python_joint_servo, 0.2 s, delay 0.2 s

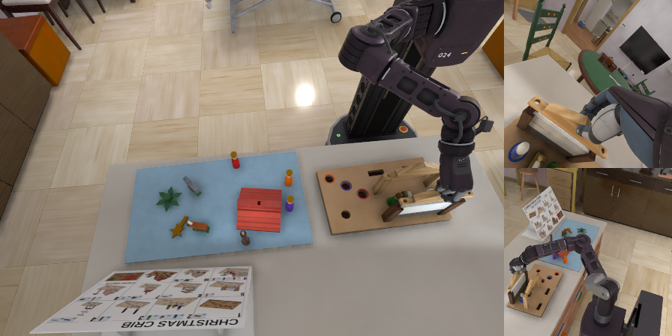R joints 115 50 -113 98 75 -57 53, 584 -208 942, 4 2 -100, 100 2 4, 13, tips 13 25 104, 20 50 106, 6 51 105, -8 35 47, -17 32 46. Torso joints 541. Base. Camera 834 -655 1597, -48 -3 -87, 6 100 -7
arm.servo_j([2.005, 0.880, -1.972, 1.710, 1.304, -0.992, 0.927])
arm.gripper.move(0.013)
arm.move_thumb(0.013, 0.025, 0.104)
arm.move_index(0.020, 0.050, 0.106)
arm.move_middle(0.006, 0.051, 0.105)
arm.move_ring(-0.008, 0.035, 0.047)
arm.move_little(-0.017, 0.032, 0.046)
torso.move(0.541)
base.move(0.000, 0.000, 0.000)

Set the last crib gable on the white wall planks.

arm.servo_j([1.989, 0.884, -1.974, 1.712, 1.286, -0.980, 0.935])
arm.gripper.move(0.000)
arm.move_thumb(0.016, 0.046, 0.096)
arm.move_index(0.018, 0.038, 0.102)
arm.move_middle(0.005, 0.042, 0.101)
arm.move_ring(-0.008, 0.035, 0.048)
arm.move_little(-0.017, 0.033, 0.046)
